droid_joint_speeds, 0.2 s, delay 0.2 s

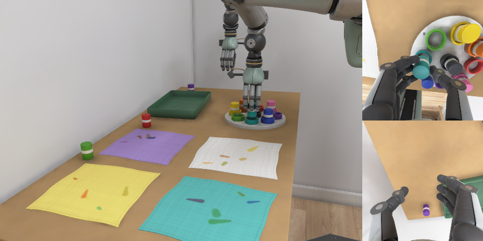R joints 111 37 -129 66 -72 25 28, 638 -390 160, 0 -1 -100, 0 100 -1, 61, tips 0 -40 145, 23 39 147, 0 38 147, -23 38 147. L joints 101 11 -110 111 -70 3 -72, 422 7 88, 1 0 -100, 17 -98 0, 31, tips 0 22 145, 23 -15 145, 0 -26 147, -23 -15 145. Torso joints 750. Base. Camera 134 1188 443, 43 -84 -33, -90 -44 -4

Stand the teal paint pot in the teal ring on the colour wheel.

[0.00, 0.00, 0.00, 0.00, 0.00, 0.00, 0.00, 0.51, 0.000, 0.000, 0.000, 0.000, 0.000, 0.000, 0.000, 0.000, 0.000, 0.000, 0.000, 0.000, -0.03, -0.03, -0.02, -0.03, 0.01, -0.02, -0.01, 0.88, 0.000, 0.007, 0.002, 0.000, 0.000, 0.000, 0.000, 0.000, 0.000, 0.000, -0.005, 0.000, 0.000, 0.000, 0.000, 0.00]
